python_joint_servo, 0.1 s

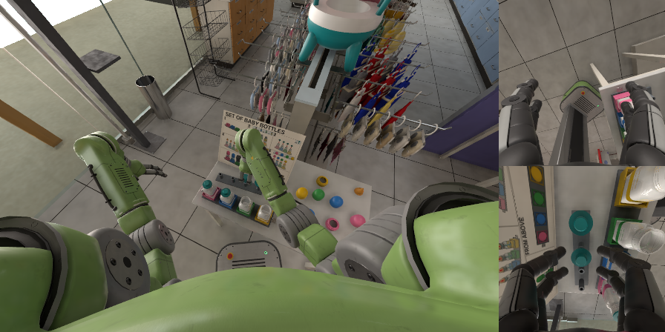R joints -24 -10 52 67 127 140 -7, 455 -30 147, -1 0 -100, -92 38 1, 46, tips 19 -31 146, 18 31 147, -18 31 147, -18 -31 147. L joints 31 -27 84 54 123 144 -136, 412 396 215, 0 0 -100, 67 -75 0, 126, tips 18 74 147, 18 -74 147, -18 -74 147, -18 74 147. Torso joints 758. Base. Camera 101 -4 847, 50 -4 -87, -8 -100 0
right.servo_j([-0.416, -0.183, 0.906, 1.174, 2.209, 2.440, -0.130])
right.gripper.move(0.046)
right.move_thumb(0.019, -0.031, 0.146)
right.move_index(0.018, 0.031, 0.147)
right.move_middle(-0.018, 0.031, 0.147)
right.move_ring(-0.018, -0.031, 0.147)
left.servo_j([0.543, -0.468, 1.465, 0.941, 2.153, 2.507, -2.374])
left.gripper.move(0.126)
left.move_thumb(0.018, 0.074, 0.147)
left.move_index(0.018, -0.074, 0.147)
left.move_middle(-0.018, -0.074, 0.147)
left.move_ring(-0.018, 0.074, 0.147)
torso.move(0.758)
base.move(0.000, 0.000, 0.000)

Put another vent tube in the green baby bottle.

right.servo_j([-0.418, -0.180, 0.884, 1.184, 2.225, 2.413, -0.108])
right.move_thumb(0.019, -0.030, 0.146)
right.move_index(0.018, 0.030, 0.146)
left.servo_j([0.543, -0.470, 1.466, 0.942, 2.153, 2.507, -2.375])
